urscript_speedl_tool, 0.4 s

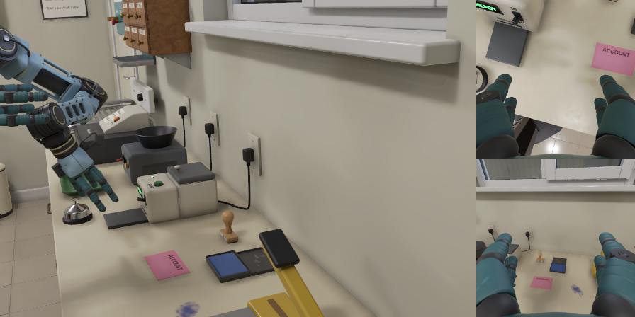R -365 156 915, 86 7 51, 51 0 -86, 112, tips 19 -66 131, 19 66 131, -19 66 131, -19 -66 131. L -364 439 1214, 34 91 24, 58 0 -81, 112, tips 18 66 131, 19 -66 131, -19 -66 131, -19 66 131. Camera 1447, -1 29 96, 100 5 0

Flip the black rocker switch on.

halt
